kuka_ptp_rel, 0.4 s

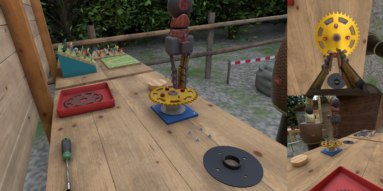R joints -16 31 34 72 0 42 -102, 666 178 160, 1 0 -100, -89 -46 -1, 16. Torso joints 391. Base. Camera 715 882 435, 12 -90 -41, -99 -10 -8

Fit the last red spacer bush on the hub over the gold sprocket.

PTP_REL {A1 0.63, A2 0.80, A3 0.68, A4 0.08, A5 -0.03, A6 -1.57, A7 -0.60}
GRIP(12.0)
